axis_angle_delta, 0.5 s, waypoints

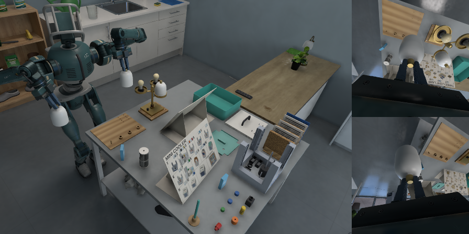R 465 -313 411, 35 25 -90, -55 83 1, 18. L 431 145 449, 25 2 -97, -4 100 1, 18. Base. Camera 1542 -658 1193, -50 59 -63, 72 69 8

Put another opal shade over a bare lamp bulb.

right position: 0.0 0.0 0.0; rotation: 0.80 -0.60 -0.03 0.5; gripper: 0.0
left position: -0.1 0.1 0.0; rotation: -0.77 -0.63 0.04 0.1; gripper: 0.0
base: 0.8 8.0 0.6
